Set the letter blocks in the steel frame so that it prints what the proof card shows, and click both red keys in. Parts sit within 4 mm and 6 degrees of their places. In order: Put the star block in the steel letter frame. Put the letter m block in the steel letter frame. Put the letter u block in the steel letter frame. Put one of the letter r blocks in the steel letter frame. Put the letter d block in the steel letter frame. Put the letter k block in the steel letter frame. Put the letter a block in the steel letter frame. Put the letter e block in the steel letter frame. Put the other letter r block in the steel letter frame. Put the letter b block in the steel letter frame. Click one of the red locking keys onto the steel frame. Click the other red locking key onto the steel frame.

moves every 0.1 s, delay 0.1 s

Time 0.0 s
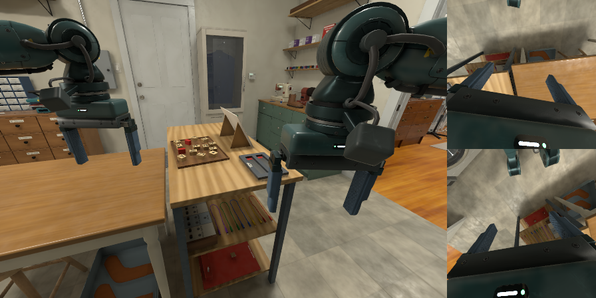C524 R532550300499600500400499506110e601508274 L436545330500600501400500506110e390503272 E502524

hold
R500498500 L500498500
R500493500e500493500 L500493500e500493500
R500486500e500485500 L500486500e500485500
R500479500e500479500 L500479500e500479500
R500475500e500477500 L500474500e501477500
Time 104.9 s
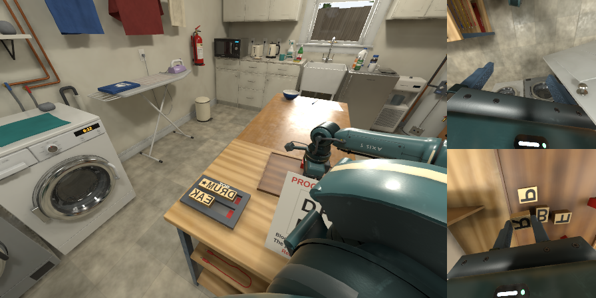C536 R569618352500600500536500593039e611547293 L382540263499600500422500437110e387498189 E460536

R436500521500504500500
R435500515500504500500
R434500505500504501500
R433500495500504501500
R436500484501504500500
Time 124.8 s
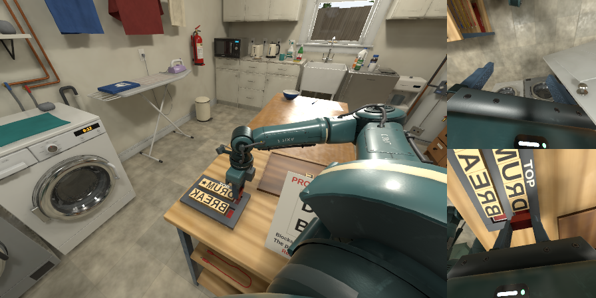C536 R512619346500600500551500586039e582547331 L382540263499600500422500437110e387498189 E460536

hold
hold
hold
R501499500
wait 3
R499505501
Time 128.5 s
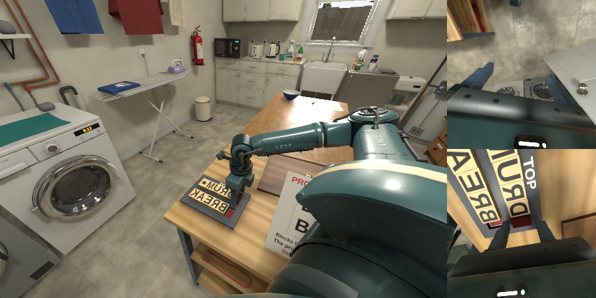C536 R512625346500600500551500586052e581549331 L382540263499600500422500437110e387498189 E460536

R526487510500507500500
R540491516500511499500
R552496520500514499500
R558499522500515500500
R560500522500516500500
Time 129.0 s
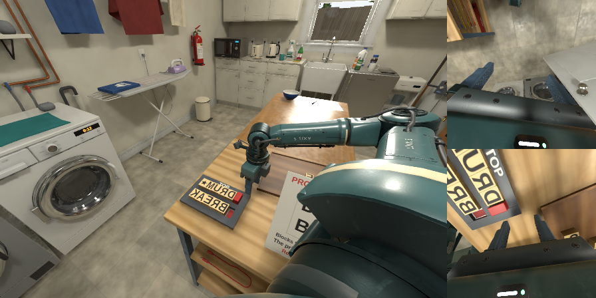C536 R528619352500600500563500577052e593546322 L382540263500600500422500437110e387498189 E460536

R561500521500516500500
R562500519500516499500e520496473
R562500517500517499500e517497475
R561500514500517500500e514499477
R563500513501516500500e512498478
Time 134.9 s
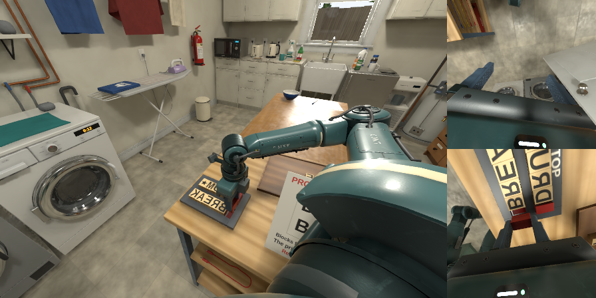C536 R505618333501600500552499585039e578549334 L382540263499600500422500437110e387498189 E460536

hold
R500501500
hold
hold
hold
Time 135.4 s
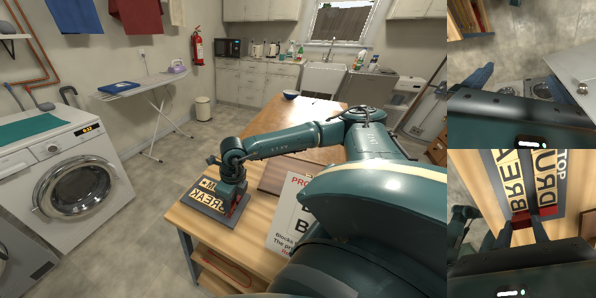C536 R504619333500600500551500586039e577549334 L382540263499600500422500437110e387498189 E460536

R499504501
R497509502
R498512501
R500513500
R501512499
R501510499
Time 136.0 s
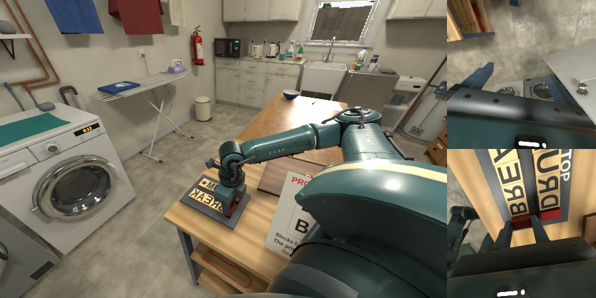C536 R503624333500600500551500586039e576551335 L382540263499600500422500437110e387498189 E460536

R500509500
R500510500
R500511500
R501511500
R501511500
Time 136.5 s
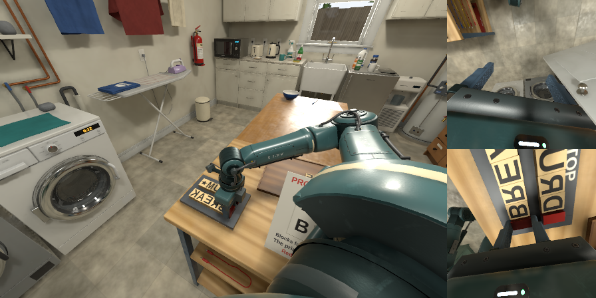C536 R503627334500600501551500586039e575552335 L382540263499600500422500437110e387498189 E460536

hold
hold
hold
R501507500
R501503500
R500500500
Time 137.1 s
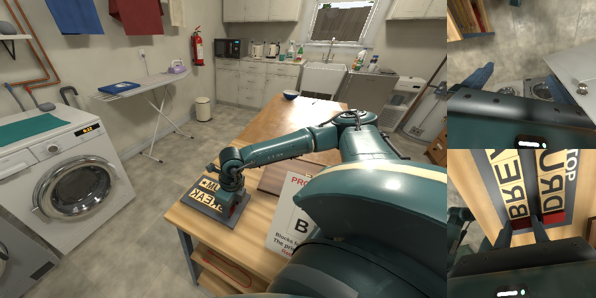C536 R503627334500600501551499586039e575552335 L382540263499600500422500437110e387498189 E460536

R500498500
hold
hold
R500498501500500500513
hold
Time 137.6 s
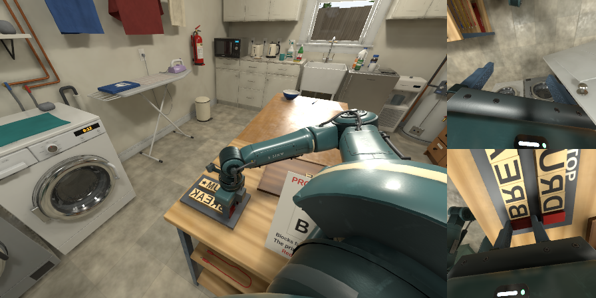C536 R503627333500600500551500586039e575552335 L382540263499600500422500437110e387498189 E460536

hold
hold
R500499499
R500495499
R500488500
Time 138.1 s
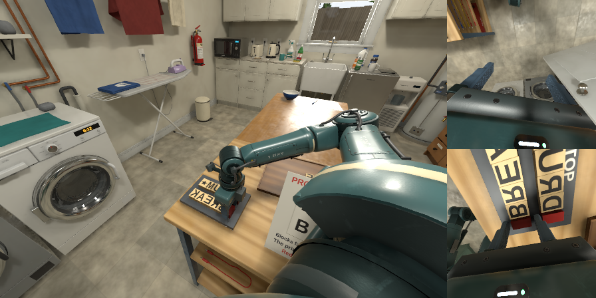C536 R503626333500600500551500586052e575552335 L382540263499600500422500437110e387498189 E460536

R499478503
R496468506500500500518
R492458511
R488451517
R485448522e485484509
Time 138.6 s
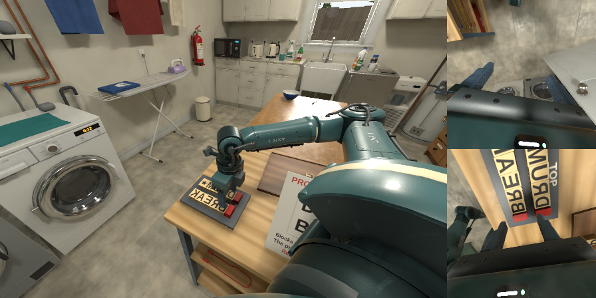C536 R501610337500600500551500586067e576548335 L382540263499600500422500437110e387498189 E460536

R483449523
R485454520500500499500
R488464516
R492475512
R495485507
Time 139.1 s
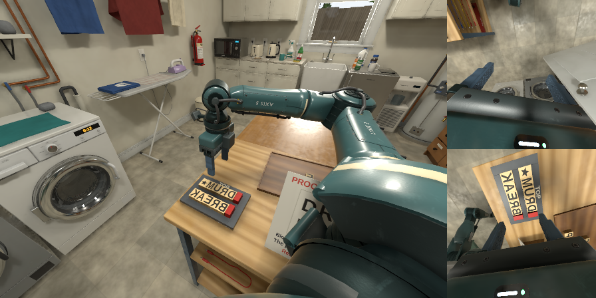C536 R494587347500600500551500586070e568541339 L382540263499600500422500437110e387498189 E460536

R498493503
hold
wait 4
R500501500
hold
hold
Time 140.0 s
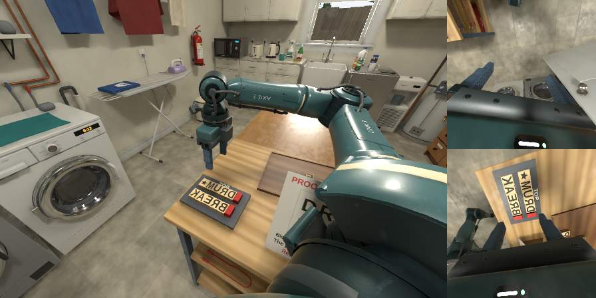C536 R493584348500600500551500586070e566540340 L382540263499600500422500437110e387498189 E460536

hold
hold
hold
hold
hold
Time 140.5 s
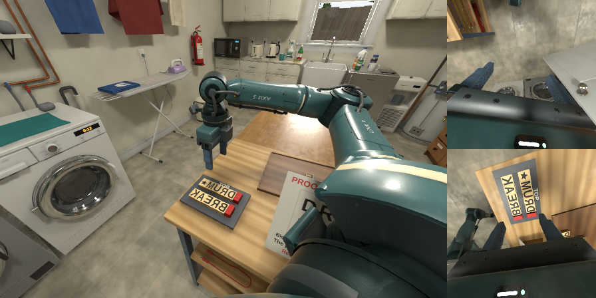C536 R493584348500600500551500586070e566540340 L382540263499600500422500437110e387498189 E460536

hold
hold
hold
hold
hold
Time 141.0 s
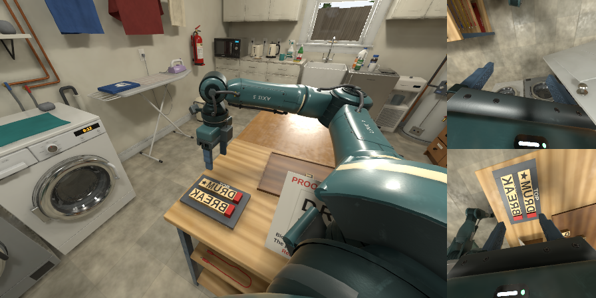C536 R493584348500600500551500586070e566540340 L382540263499600500422500437110e387498189 E460536

done
